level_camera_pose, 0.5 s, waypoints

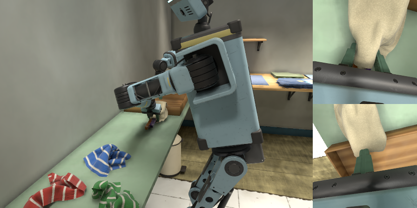R 15 429 1395, -1 100 1, -96 -1 28, 0. L -30 529 1269, 14 87 47, 96 0 -29, 39. Base. Camera 548, -1 32 95, 100 3 0
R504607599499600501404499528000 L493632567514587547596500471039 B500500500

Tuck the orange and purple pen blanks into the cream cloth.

L487631549514587547596500471030
